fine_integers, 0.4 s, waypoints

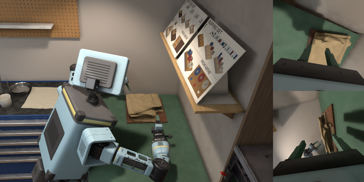R 580 -21 93, 45 89 -7, -3 -6 -100, 90. L 531 406 117, 40 -12 -91, 86 -29 42, 46. Base. Camera -190 -1099 1241, 40 73 -56, 89 -45 4
57967,-2106,9291,-16101,3825,-3522,8972,53055,40607,11742,22542,16195,3706,4600,0,0,0

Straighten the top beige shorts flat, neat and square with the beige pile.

57991,-2090,9288,-16089,3811,-3528,8972,54475,34410,14777,26880,11859,3655,4600,-1,-10,1
